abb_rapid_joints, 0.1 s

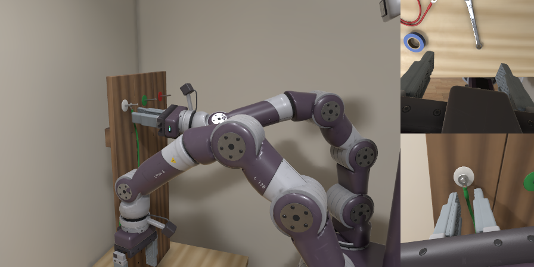R joints -40 1 28 77 54 -34 115, 572 104 1335, 97 22 9, 20 -95 24, 22. L joints 8 22 12 91 0 54 -8, 476 246 981, 0 0 -100, 0 -100 0, 94. Torso joints 653. Camera 11 756 1488, 48 -84 -23, -87 -50 0
T_ROB_R: MoveAbsJ [-39.6,1.3,27.6,77.0,53.7,-33.7,114.8], vmax, fine, tool0;
T_ROB_R: g_MoveTo 22.1;
T_ROB_L: MoveAbsJ [7.7,22.1,12.4,91.2,0.0,54.3,-7.7], vmax, fine, tool0;
T_ROB_L: g_MoveTo 94.0;
Set_torso [653.4];

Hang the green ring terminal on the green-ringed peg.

T_ROB_R: MoveAbsJ [-38.7,4.0,26.8,74.3,53.5,-32.6,114.8], vmax, fine, tool0;
T_ROB_L: MoveAbsJ [7.7,22.1,12.4,91.2,0.0,54.4,-7.7], vmax, fine, tool0;
